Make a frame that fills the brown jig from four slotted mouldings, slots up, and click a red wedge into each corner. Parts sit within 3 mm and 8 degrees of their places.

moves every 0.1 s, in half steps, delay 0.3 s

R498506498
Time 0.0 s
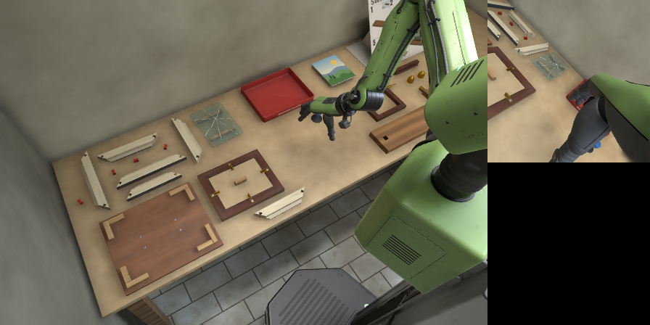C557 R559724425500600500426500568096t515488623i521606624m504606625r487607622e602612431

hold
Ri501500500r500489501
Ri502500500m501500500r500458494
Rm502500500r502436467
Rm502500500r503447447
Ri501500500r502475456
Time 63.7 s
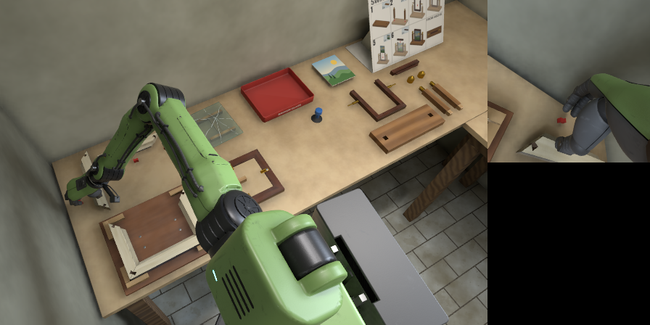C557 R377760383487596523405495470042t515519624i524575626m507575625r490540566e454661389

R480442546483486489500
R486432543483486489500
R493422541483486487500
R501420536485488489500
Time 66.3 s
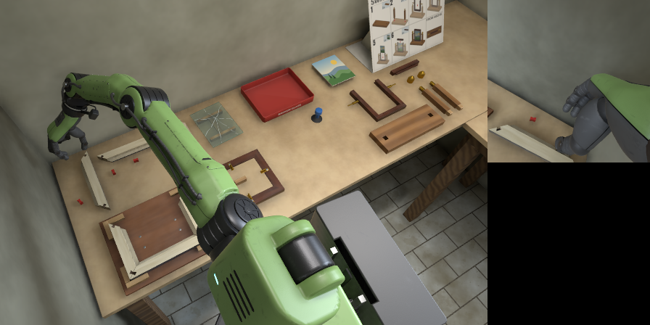C557 R373730405504600493413500451042t515519624i524575626m507575625r490540566e446658384

R496550502e500544500
R496548502e500544500
R498548502e500544500
R498548502e500544500
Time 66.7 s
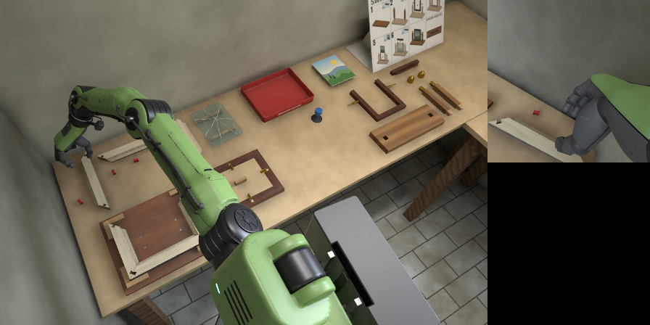C557 R373741405504600494413501451042t515519624i524575626m507575625r490540566e446668384

R498548500e500544500
R496548500e498542498
R496548500e500544500
R498546502e498544498
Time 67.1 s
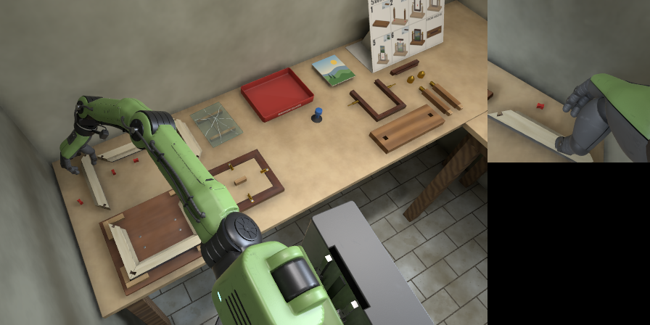C557 R373751405504600494413500451042t515519624i524575626m507575625r490540566e446678384

R498536502e498542498
R498522502e498526498
hold
hold
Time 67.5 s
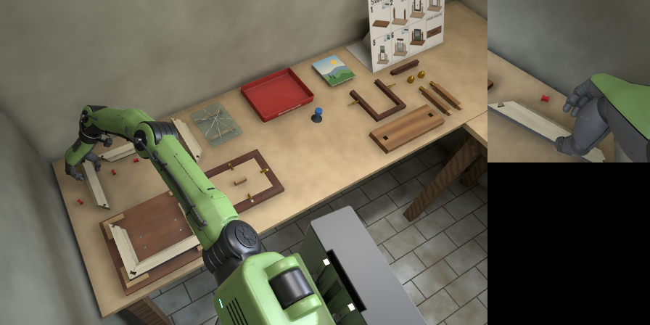C557 R373761405504600494413500451042t515519624i524575626m507575625r490540566e446688384

hold
hold
R498512500502500502500
R498520500
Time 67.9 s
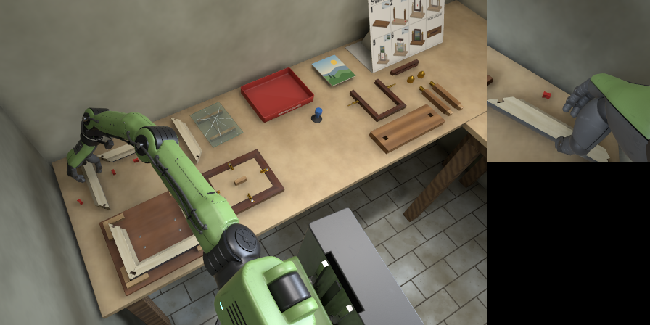C557 R373763405504600493413500451042t515519624i524575626m507575625r490540566e446692384

R500526500504500502500
R500530502506500503500
R500530500506500503500
R500528500504500504500t500505500i500495500m500496500
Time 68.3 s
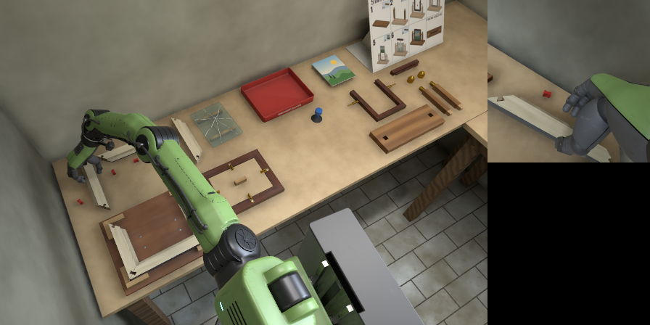C557 R373764405504600494413500451042t515519624i524575626m507575625r490540566e446692384

R500522500504500504500i500494500m500495500
R498516500t500505500i500494500m500495500
Rt500504500i500493500m500495500
Rt500503500i500494500m500495500
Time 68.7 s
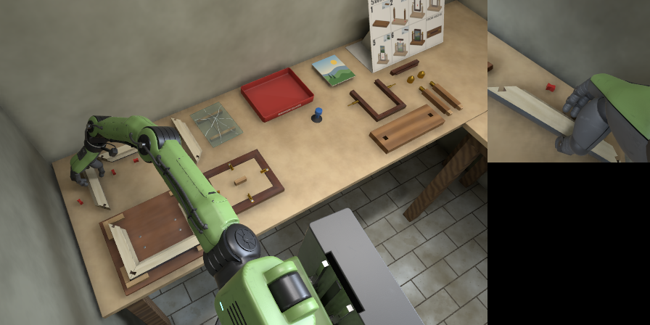C557 R373770405502600498413500451042t515519624i524575626m507575625r490540566e447693385

Rt500503500i500499499m500495500
Rt500504500m500495500
Rt500499500i499499500m500499500
Rt501506499i499494500m500497499
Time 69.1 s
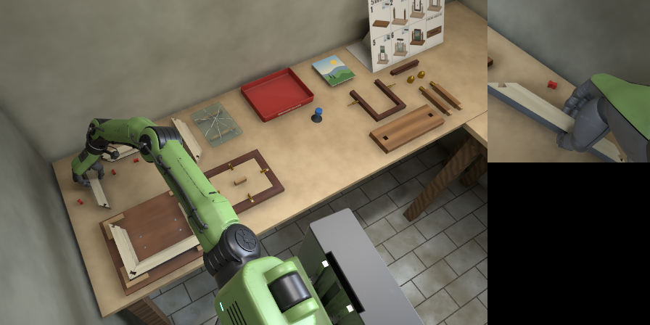C557 R373772405500600500413500451027t515525624i524567626m506568625r490540566e448694386

Rt501512497i499490498m499494497r500500497
Rt502518495i499490497m499492496
Rr500500497
Ri499491497m500492497r500500497
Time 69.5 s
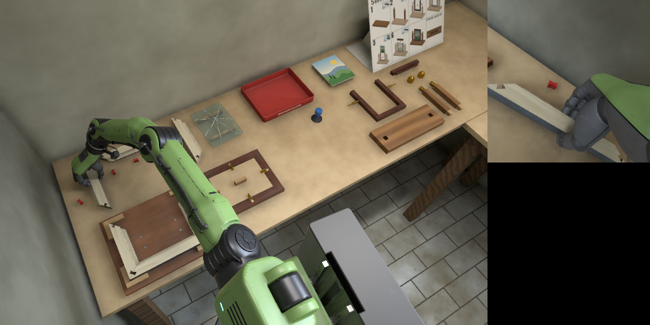C557 R373772405500600500413500451026t515525624i524566626m507566626r490540566e448694386

Rm500492498
R498500502502500496500r500500497
R499496506505498492500r500501497
R497488506507498485500
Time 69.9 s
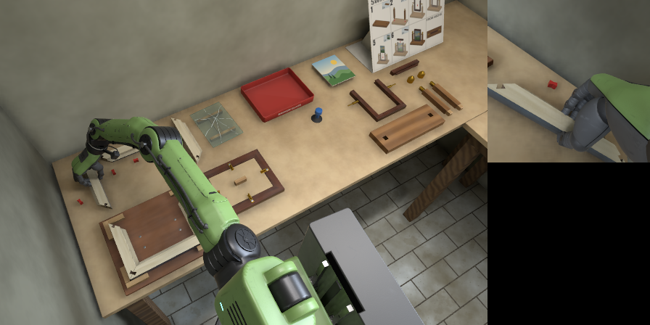C557 R373772405500600500413500451023t515527624i524564625m506565625r490540562e448694386

R494482504508500479500
R490474499510498475500t501517495i498491498r500501498
R487466493510498475500
R490454495504498482500
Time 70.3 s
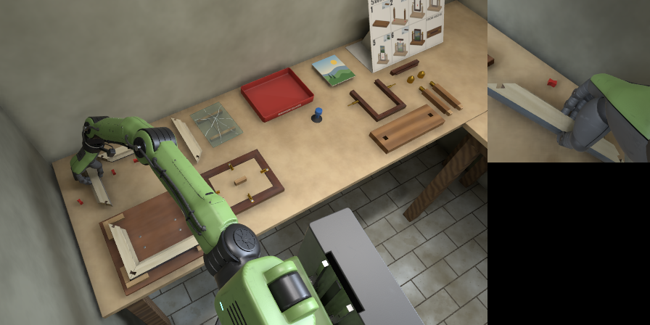C557 R373770406508600503413509451023t515527624i524564625m506565625r490541558e445692383

R494450499501498490500i499490497r500501499
R498466502
hold
hold
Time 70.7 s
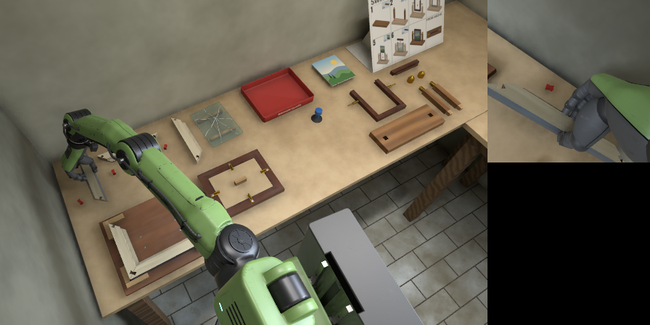C557 R372761406523597509417524450023t515527624i524564626m506565625r490542557e436691376

hold
R500496500
R500484500e500482500
R500470500e500466500
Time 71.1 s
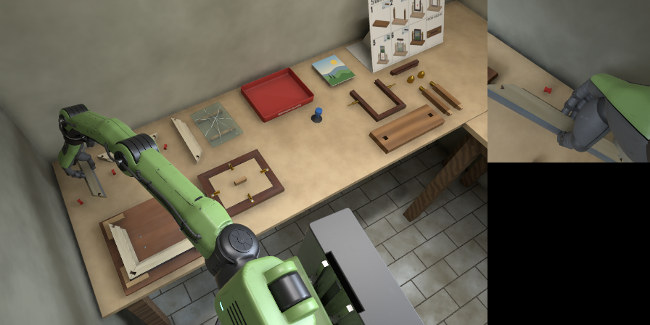C557 R372758406524597509417525450023t515527624i524564625m506565625r490543556e435690375

R500468500e500462500
R502478500e500474500
R500492500
hold
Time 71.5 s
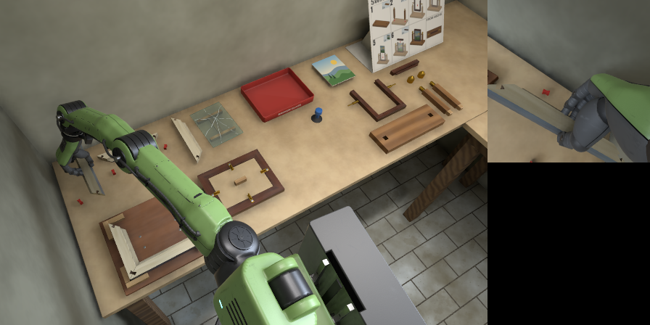C557 R372753406524597509417525450023t515527624i524564625m506565625r490543556e435687375

hold
hold
R505498494496494500500
R513496487492486501500
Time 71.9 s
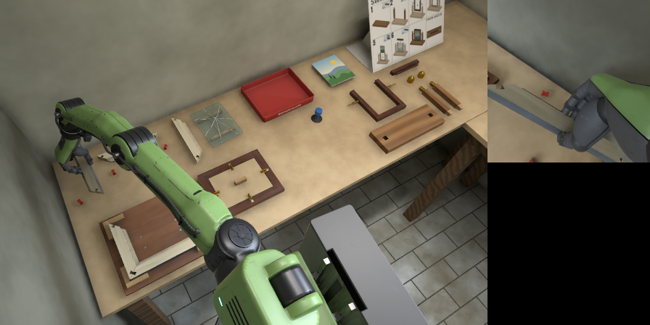C557 R372752406524597509417525450023t515527624i524564625m506565625r490543556e435683375

R521496482488480501500
R524496478484474503500
R526494474482472504500
R530494471482470504500
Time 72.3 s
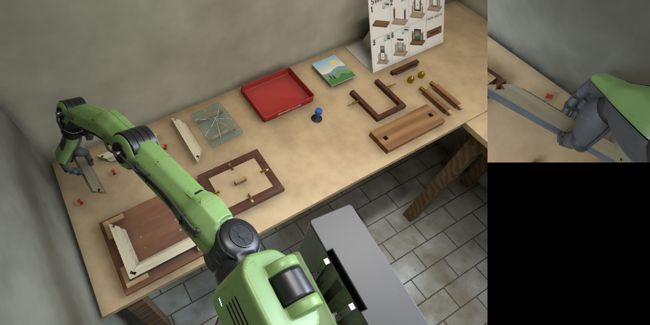C557 R373751405523597507419523445023t515527624i524564625m506565625r490543556e436683376

R530496471482468504500
R532496471482468504500
R532496471482470502500
R534498469482470502500
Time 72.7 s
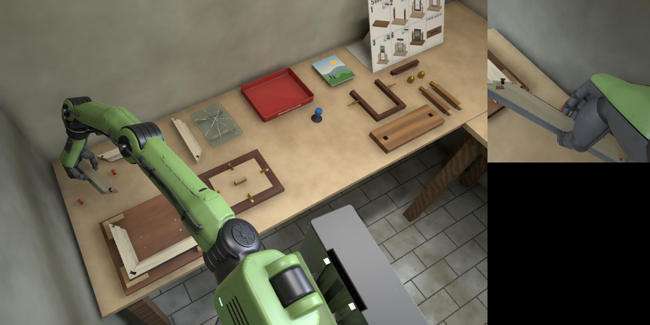C557 R379749398519598499434512426023t515527624i524564625m506565625r490543556e439682378

R532500469482470504500
R532500471482470504500
R534500471482468504500
R534500469482468504500
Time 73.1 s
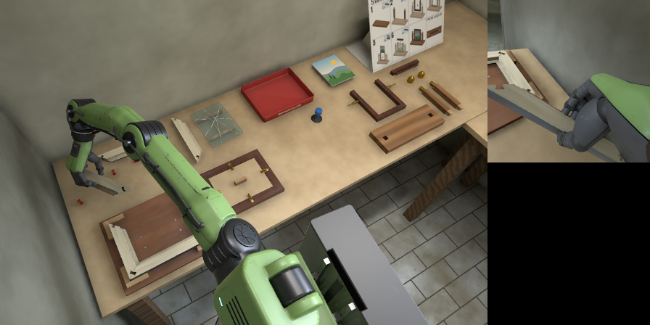C557 R386749392518598490453500412023t515527624i524564625m506565625r490543556e441682380

R534500469482470504500
R534500471480470504500
R534502471482470504500
R532504469482470502500
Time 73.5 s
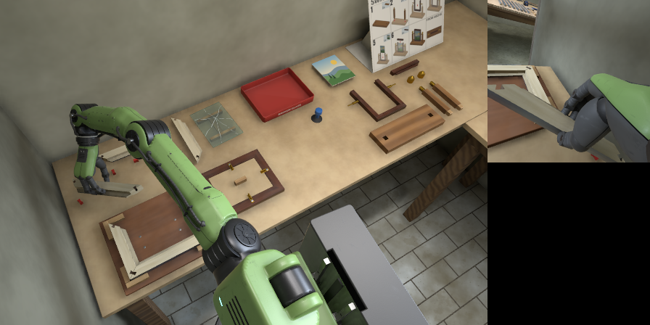C557 R392748386519597483472489405023t515527624i524564625m506565625r490543556e442683382

R529504465482470502500t503517495
R529506463482468504500
R529508463482468504500
R527508462482470504500
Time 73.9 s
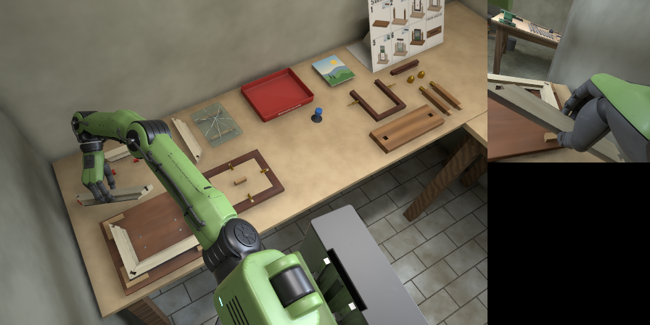C557 R401748379522594473496473404023t515527624i524564625m506565625r490543556e443683382

R525510458482470502500
R524512456482468504500
R524512456482468504500
R524514456482470502500
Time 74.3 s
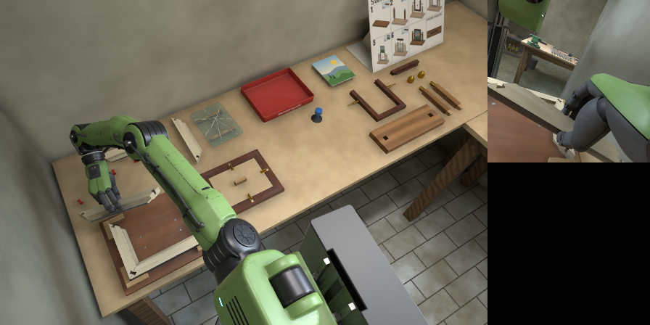C557 R407750370526590466519461410023t516526624i524564625m506565625r490543556e441683381

R523514458484474501500
R517512462486476501500
R514510471490480501500
R510510479492486501500
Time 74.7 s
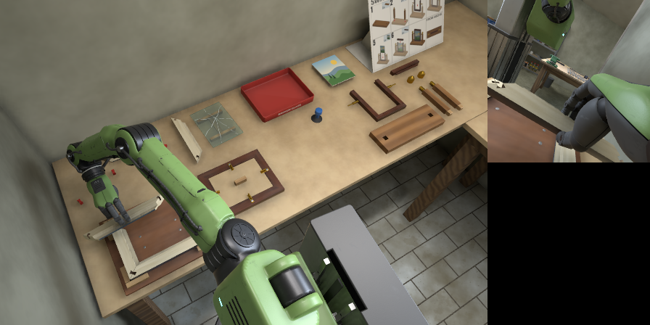C557 R413752360533586462539451422023t516526624i524564625m506565625r490543556e437682377

R505506490
hold
R498502500
hold
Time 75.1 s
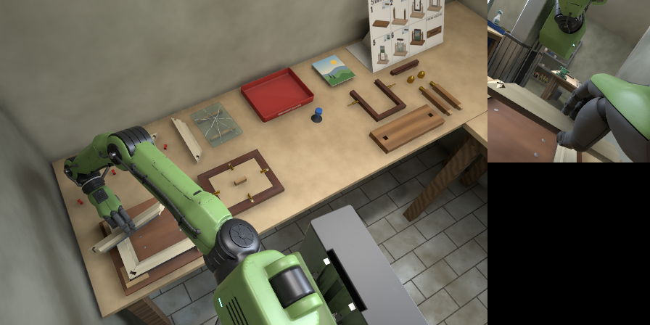C557 R416753355537584460549446432023t516526624i524564625m506565625r490543556e434681374

B499500499
Rt501517495i498490497 B495500490
B487500472
R502502504 B478501454
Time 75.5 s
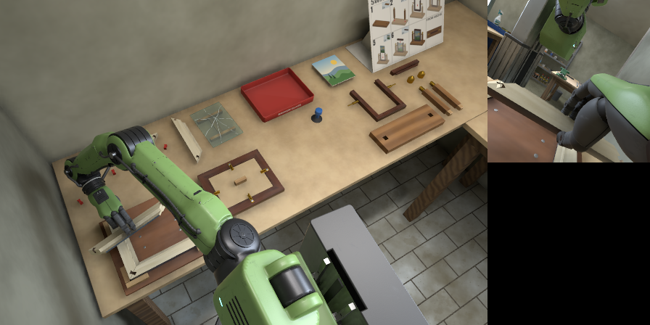C557 R416753355537584460549446432023t516526624i524564625m506565625r490543556e434681373

B471502441
B469502438
R500502500 B471501443
R496502498500500500500 B477501456
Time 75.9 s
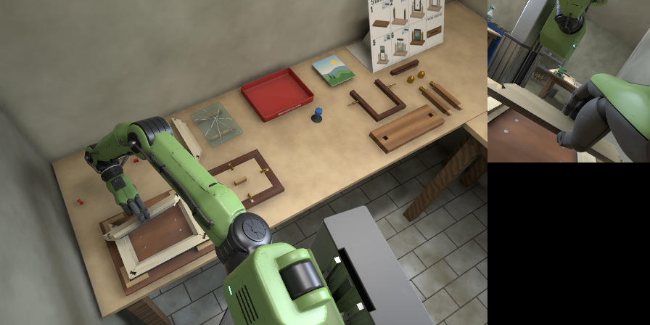C557 R430753367533584457542446427023t515526624i524564625m506565625r490543556e445681382

B485500471
R494504497 B494500488
R492504495
hold
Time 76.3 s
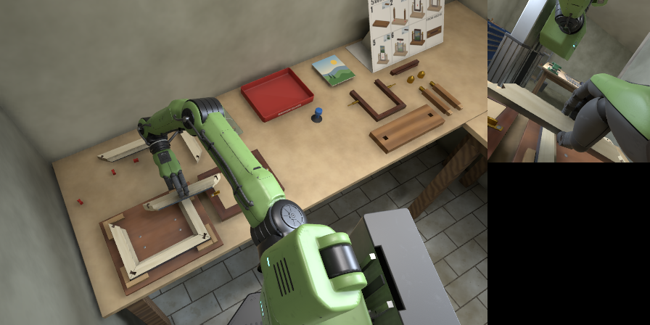C557 R456753386526584452531446422023t515526624i524564625m506565625r490543556e475681398

hold
R500502502
hold
hold
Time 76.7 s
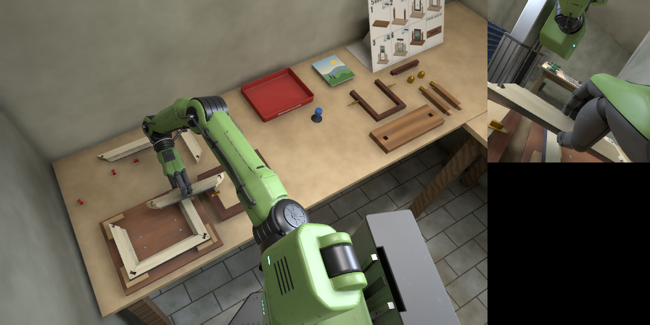C557 R456753386525584452530446421023t515526624i524564625m506565625r490543556e479681400

R481502494506498503500
R465502489511496507500
R446500484517496513500
R436500479521496514500
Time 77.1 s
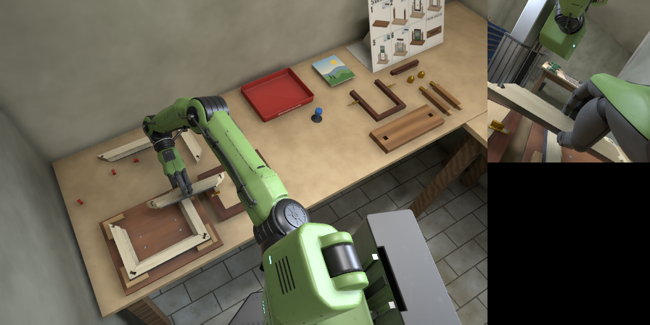C557 R456753386525584452530446421023t515526624i524564625m506565625r490543556e478681400

R430502476525494516500
R428506476525494516500
R430508476526494518500
R434510476526494518500
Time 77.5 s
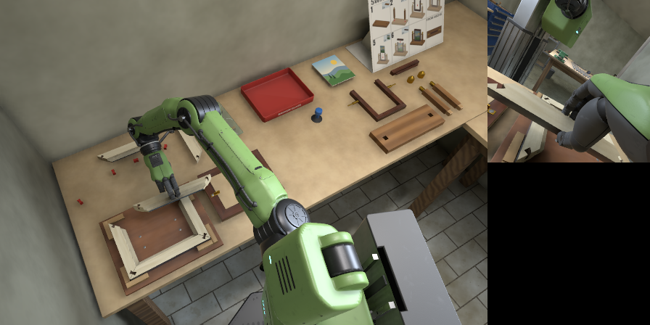C557 R447753383520591462536458417023t515526624i524564625m506565625r490543556e473676396

R444518479523496514500
R459524485519496510500
R471524490513498509500
R481520494509498507500
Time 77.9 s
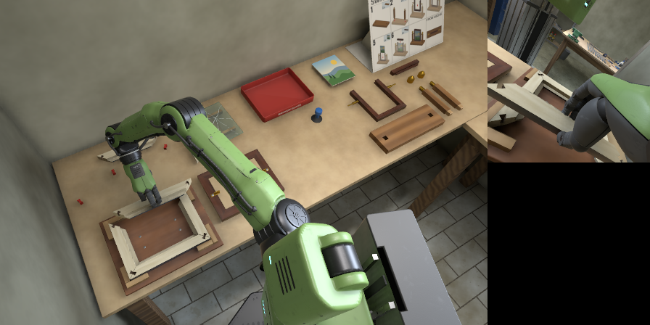C557 R430755378509598484545481413023t515526624i524564625m506565625r490543556e465671387

R490512497
Rt500517496
hold
hold
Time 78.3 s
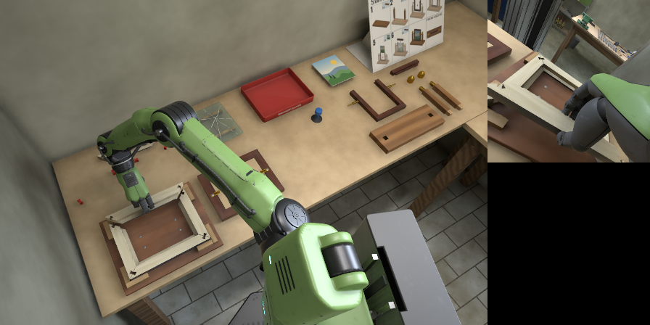C557 R425759377503600493547492412023t515526624i524564625m506565625r490543556e461669383

R498502498500500500500
hold
R498504498502504500500
R498508498502506500500
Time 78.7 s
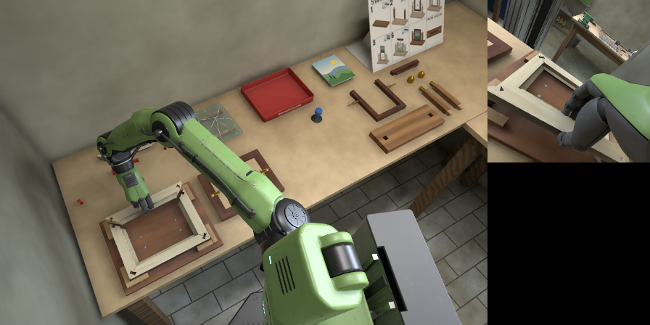C557 R425759377503600493547492412023t514526624i523564625m506565625r490543556e461670383

R500508498502504500500
Rt503518495
R498502498
hold
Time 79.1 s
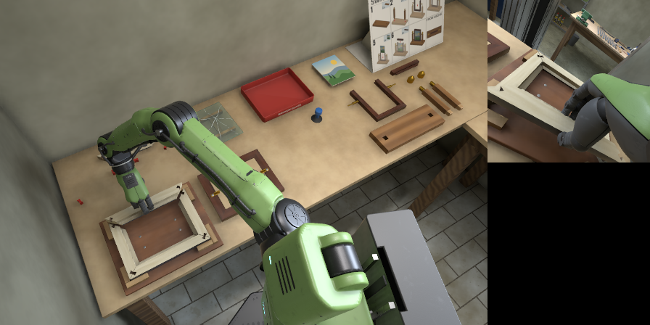C557 R425760376503600494545493411023t514526624i523564625m506565625r490543556e461669383

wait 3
R498502498
hold
hold
R498504500
R498506500
hold
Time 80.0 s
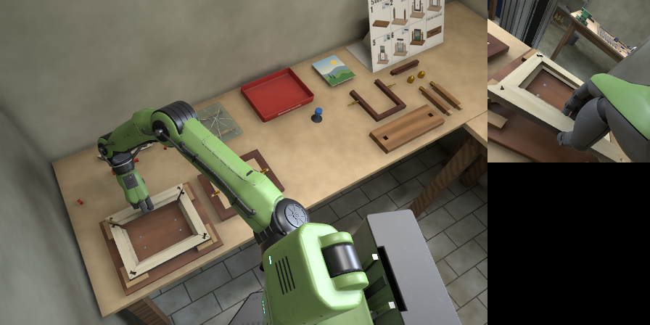C557 R425760376503600494545493411023t514526624i523564625m506565625r490543556e461669383

hold
hold
R498508498
R498520498e500516498
R498536500e500534498
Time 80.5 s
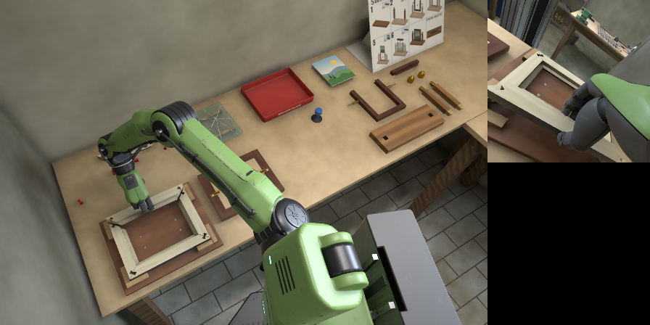C557 R425761376503600494545494411023t514526624i523564625m506565625r490543556e461669383

R496542500e500540498
R496536500e500532498
R498522498e500518498
hold
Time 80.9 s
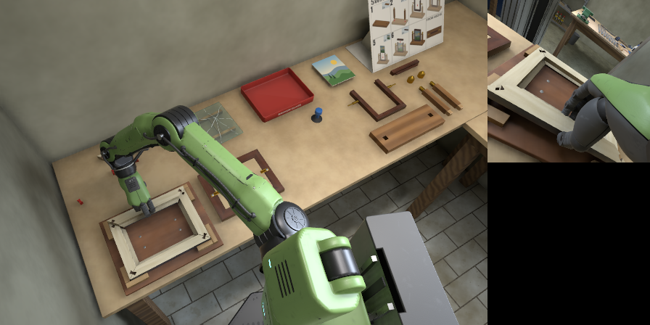C557 R425764376503600494545494411023t514526624i523564625m506565625r490543556e461673383

hold
Rt502517496i499491498
R498506500t501508498i499496499m500496499
Rt500499500i500501500m500501500
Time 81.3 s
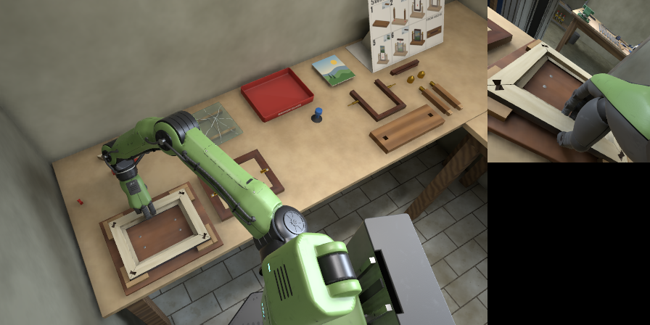C557 R425769376503600494545494411023t514526624i524564625m506565625r490543556e461678383

Rt500498500i500502500m500502500
Rt500497500i500503500m500503500
Rt500497500i500504500m500504500
Rt500495500i500508500m500507500r500499503
Rt501497500i500508500m500507500r500498506
Rt501499500i500504500m500506500r500497507
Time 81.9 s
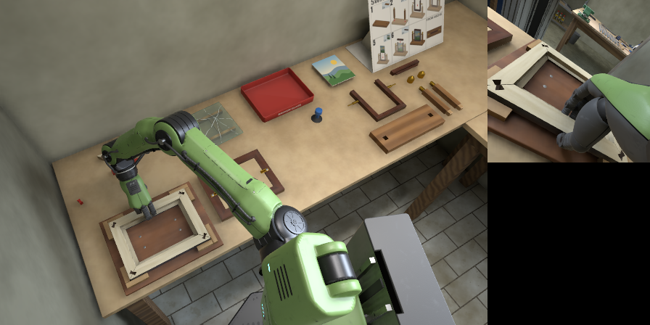C557 R425769376503600494545494411027t514524624i524565626m506566625r490543556e461678383

Rm500501500r500499506
Rt500499500r500500504
R498498500t500498500i500502500m500501500r500500503
R498492500498500498500
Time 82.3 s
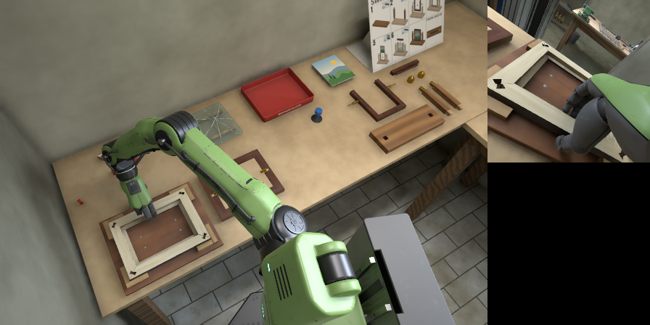C557 R425769376503600494545494411039t515520624i524574626m506574625r490541561e461678383

R498482500496500498500
R496476500496500498500
R498480500496500498500
hold
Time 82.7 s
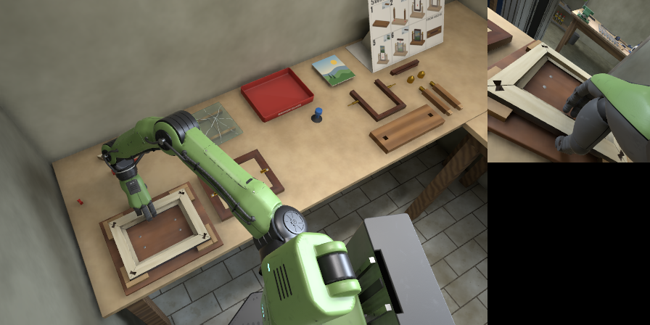C557 R425769376503600494545493411040t515519624i524574626m506574625r490540565e461678383

R498500498
hold
hold
Rt500498500i500502500m500499499
